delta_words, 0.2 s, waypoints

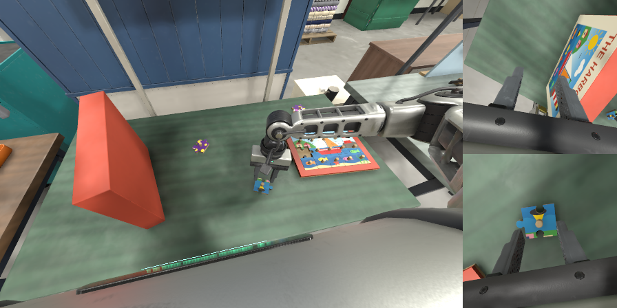R 112 481 227, -3 98 -21, -99 0 16, 44. L -462 196 216, -1 100 0, 83 0 55, 44. Base. Head -11 56. Camera 543, 0 83 56, 100 0 0

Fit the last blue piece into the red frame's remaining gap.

R down 6 near 1 tipaway 0 close 11 E501500
